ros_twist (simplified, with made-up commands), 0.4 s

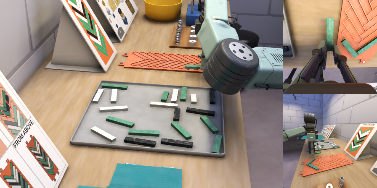R 546 -152 49, 1 -10 -100, 8 -99 10, 14. Base. Camera 564 1111 586, 13 -88 -46, -99 -15 1

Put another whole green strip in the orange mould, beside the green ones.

twist: {linear: {x: 0.014, y: -0.016, z: 0.009}, angular: {x: 0.08, y: 0.05, z: 1.55}}
gripper: {position: 0.000}
cmd_vel: {linear: {x: 0.000, y: 0.000}, angular: {z: 0.000}}
